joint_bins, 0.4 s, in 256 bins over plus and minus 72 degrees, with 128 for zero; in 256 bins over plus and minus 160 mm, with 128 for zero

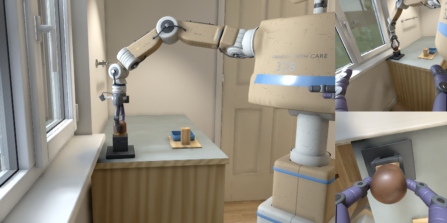R joints -60 126 -7 62 -23 43 -109, 332 -672 125, 1 0 -100, -75 -66 0, 49, tips 0 -37 146, 0 29 146. L joints 3 37 8 136 -65 22 137, 270 106 322, 11 -99 -7, -98 -10 -18, 126, tips 0 75 146, 0 -74 147. Torso joints 536. Base. Camera 1037 348 389, -69 -71 -16, -72 70 0

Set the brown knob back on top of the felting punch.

126 122 147 125 105 123 192 69 128 128 128 128 128 128 128 128 128 128 128 128 128 255 128 128 128 128 128 128 128 128 128 128
